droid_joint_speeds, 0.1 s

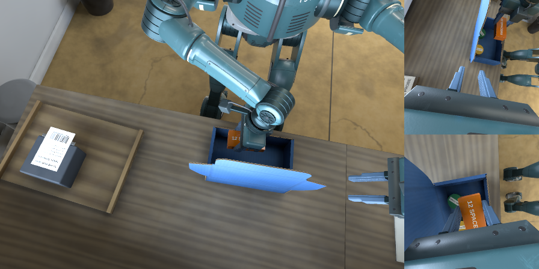R joints 114 9 -108 79 -70 92 -30, 484 -40 125, 3 -21 -98, -100 -9 -1, 46. L joints 106 35 -90 49 128 -96 -68, 584 220 224, -2 -57 -82, -100 -1 4, 32. Torso joints 244. Base. Camera 758 -103 828, -35 -5 -93, -19 98 2

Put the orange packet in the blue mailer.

[-0.20, -0.45, 0.00, -0.42, 0.00, -0.06, 0.26, 0.66, 0.00, 0.00, 0.00, 0.01, 0.00, 0.00, 0.01, 0.71, 0.000, 0.000, 0.000, 0.00]
